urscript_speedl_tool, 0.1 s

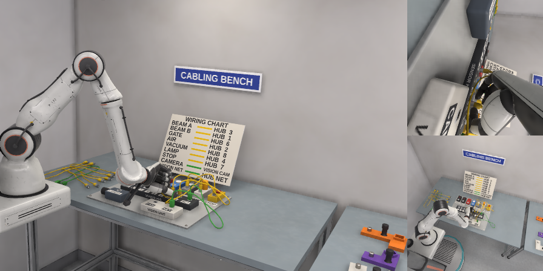R -91 623 1604, 83 47 30, -34 1 94, 12, tips 24 45 154, 24 94 156, 9 62 104, -14 57 93, -30 56 84. Base. Camera 671, 1 22 97, 100 -6 0

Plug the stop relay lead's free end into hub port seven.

speedl(in_tool([-0.008, 0.002, -0.016, 0.00, 0.00, 0.00]), a=5)
rq_move(255)
set_thumb([-0.004, -0.048, 0.014])
set_index([-0.002, 0.024, 0.014])
set_middle([0.000, 0.001, 0.023])
set_ring([0.000, 0.000, 0.018])
set_little([-0.002, -0.002, 0.022])
set_base([0.000, 0.000, 0.00])
